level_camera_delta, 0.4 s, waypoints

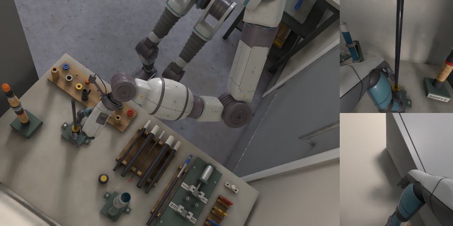R -150 474 576, 21 43 -88, -91 -25 -34, 119, tips 21 -14 152, 30 130 154, 6 130 155. L -62 1138 328, -55 84 1, 7 4 100, 20, tips 24 -29 133, 25 -86 135, 9 -54 89. Camera 1957, 23 91 34, 97 -25 0

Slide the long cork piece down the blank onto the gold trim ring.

R500500500t500500500 L508497499t500499500i500499500m500500504
